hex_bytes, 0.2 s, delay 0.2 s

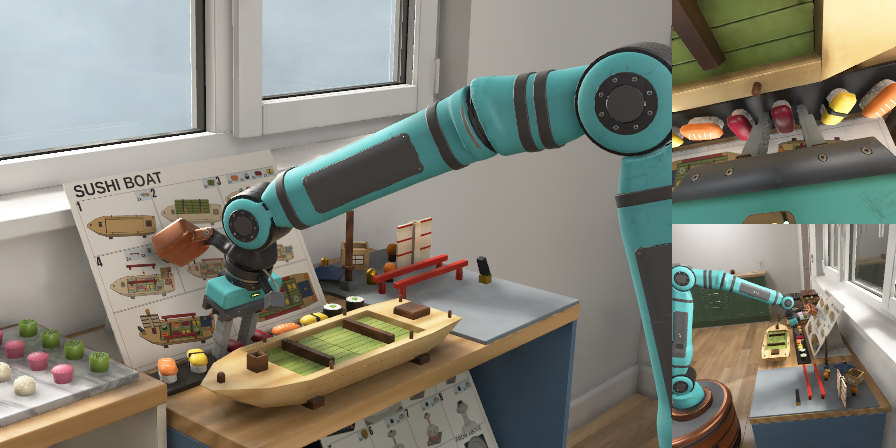R -145 571 1433, -20 96 19, -68 0 -73, 37. Camera 596, 1 25 97, 100 -2 0

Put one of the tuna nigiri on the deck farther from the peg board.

800800800800800800B77
